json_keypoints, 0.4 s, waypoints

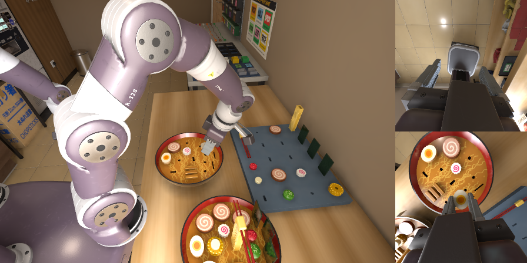R 316 -389 129, 13 32 -94, 94 -33 2, 32. L 341 78 78, 0 0 -100, 0 -100 0, 94. Base. Camera -128 -409 594, 74 9 -67, 9 -100 -3
{"right": {"points": [300.9, -427.4, 242.0, 291.4, -380.5, 128.9, 340.8, -397.9, 129.7]}, "left": {"points": [341.4, 77.4, 198.0, 341.2, 20.5, 78.0, 341.3, 134.5, 78.1]}, "base": [0.0, 0.0, 0.000]}

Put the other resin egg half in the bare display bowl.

{"right": {"points": [272.5, -354.2, 239.3, 251.0, -313.2, 126.5, 293.5, -311.9, 127.0]}, "left": {"points": [341.3, 77.8, 198.0, 341.3, 20.7, 78.1, 341.3, 134.7, 78.0]}}
